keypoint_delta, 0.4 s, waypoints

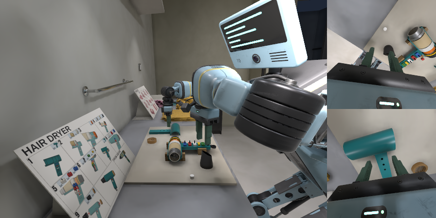R 19 345 1025, 0 100 0, -10 0 -99, 58. L 134 255 562, 0 100 1, -37 -1 93, 41. Base. Camera 424, -1 23 97, 100 5 0

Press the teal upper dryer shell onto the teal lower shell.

R492508500494499503498500502 L478486403488500492514499506 B500500500
